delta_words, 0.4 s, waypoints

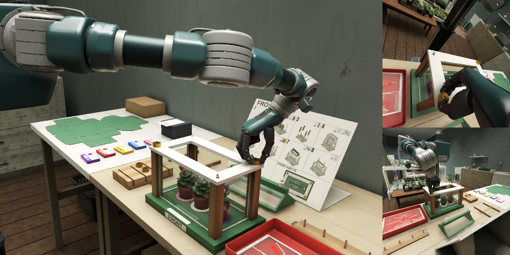R 178 354 839, 0 100 0, -100 0 -3, 18, tips 15 30 125, 24 61 125, 7 64 124, -10 43 56, -22 42 51. Base. Camera 565, 0 30 95, 100 -1 0

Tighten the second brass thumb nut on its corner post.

R left 2 near 1 cw 44 close 15t500505499i499498499m500499500r500500500l500500500 B500500500
